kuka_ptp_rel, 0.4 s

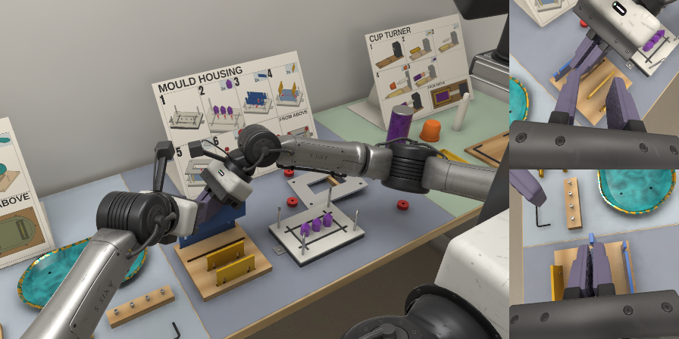R joints 70 -3 -67 76 -99 59 -22, 526 234 135, -1 77 -64, 100 1 0, 4. L joints 66 77 -61 125 -84 43 -9, 478 272 195, 50 -65 -57, -79 -61 0, 33. Torso joints 226. Base. Camera -74 454 693, 70 -40 -59, -50 -86 -1

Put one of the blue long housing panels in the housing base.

R: PTP_REL {A1 1.05, A2 11.82, A3 2.91, A4 14.67, A5 2.98, A6 4.62, A7 4.67}
R: GRIP(0.0)
L: PTP_REL {A1 -0.13, A2 -1.27, A3 -0.04, A4 -1.28, A5 1.30, A6 0.75, A7 -2.74}
